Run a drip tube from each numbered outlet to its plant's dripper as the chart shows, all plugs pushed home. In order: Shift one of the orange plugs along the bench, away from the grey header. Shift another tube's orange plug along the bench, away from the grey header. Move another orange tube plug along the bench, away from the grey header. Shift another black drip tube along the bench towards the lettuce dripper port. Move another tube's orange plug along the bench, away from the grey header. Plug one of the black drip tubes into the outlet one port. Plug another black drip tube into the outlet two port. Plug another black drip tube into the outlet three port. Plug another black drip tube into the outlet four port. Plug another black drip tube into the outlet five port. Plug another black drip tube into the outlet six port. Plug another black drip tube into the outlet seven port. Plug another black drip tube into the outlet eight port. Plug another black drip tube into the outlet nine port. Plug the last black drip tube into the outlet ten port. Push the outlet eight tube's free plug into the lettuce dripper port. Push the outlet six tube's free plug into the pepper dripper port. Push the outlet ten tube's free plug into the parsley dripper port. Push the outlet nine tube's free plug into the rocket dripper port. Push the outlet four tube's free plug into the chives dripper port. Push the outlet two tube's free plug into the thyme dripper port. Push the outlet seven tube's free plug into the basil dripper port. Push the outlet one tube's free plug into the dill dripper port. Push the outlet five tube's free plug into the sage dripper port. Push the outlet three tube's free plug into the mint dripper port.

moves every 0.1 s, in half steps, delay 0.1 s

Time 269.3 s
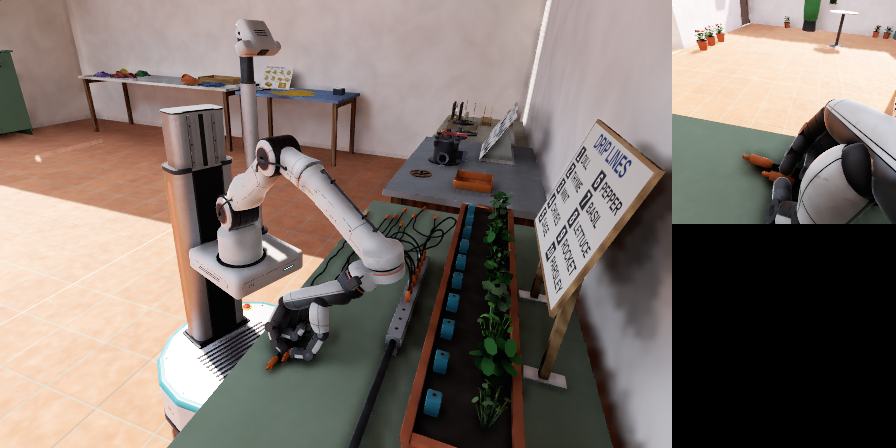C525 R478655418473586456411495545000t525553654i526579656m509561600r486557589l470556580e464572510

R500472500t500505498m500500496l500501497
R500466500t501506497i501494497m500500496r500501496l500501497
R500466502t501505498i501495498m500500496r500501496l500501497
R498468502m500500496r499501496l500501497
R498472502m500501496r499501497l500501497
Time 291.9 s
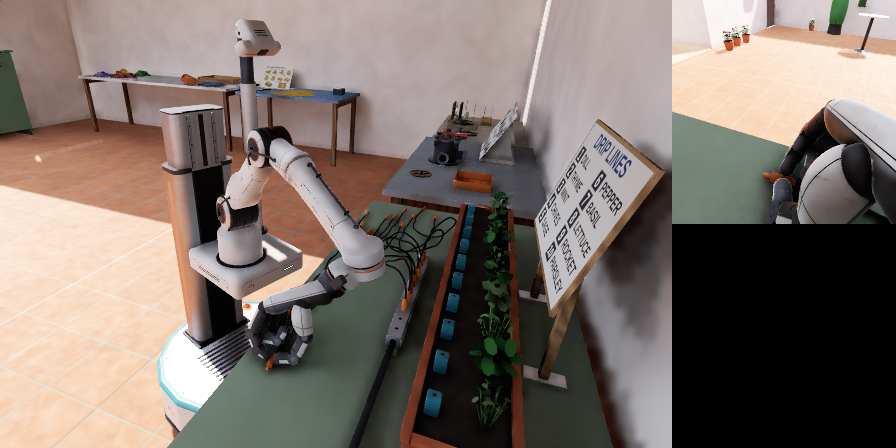C525 R470653412479586453406495533000t525552654i526579656m509562600r486558588l470556580e458566513

R500466500m500500496l501501497
R498472500t501506498i501495498m500500496r499501496l501501497
R498478500m500500496r499501496l500501497
Rm500500496l500501497
R500496502m500501496r500501497l500501497
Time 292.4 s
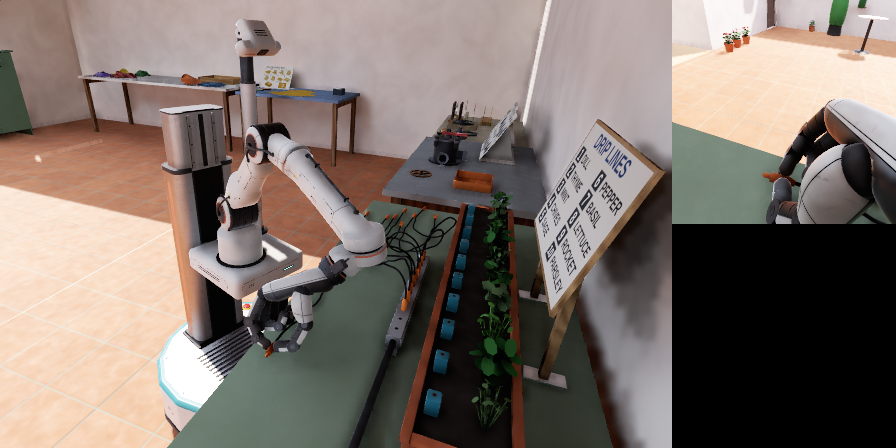C525 R470645412479586453406495533000t525552655i527579657m509562593r486559583l470558575e457564514

hold
hold
R507494504503506495500
R517488508505514487500m500501499r499501499
R526484512508520481500t501507497i500494497
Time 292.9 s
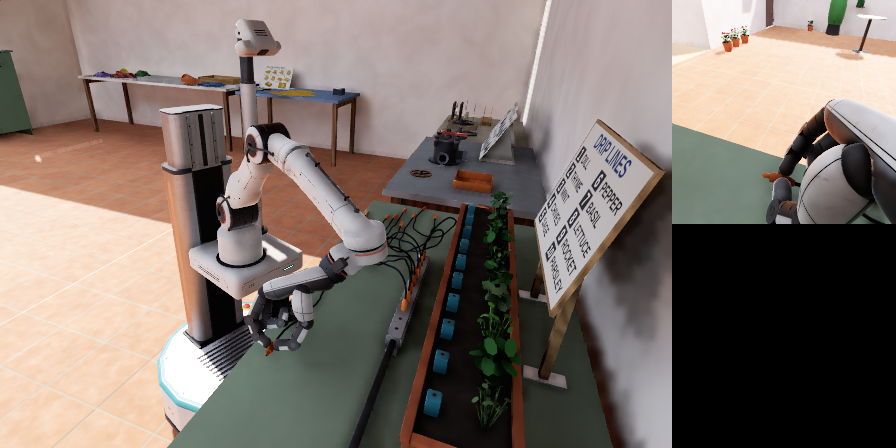C525 R472644412480587455407497536000t525552655i527579657m509563589r486560580l469559572e457565513

R534482513511524476500i501493496
R538480514510528469500t501509496i501492496
R539480516509528467500t502510495i502491495
R543478517507528465500t502511494i502490494
R543478517505528464500t502512494i502489494
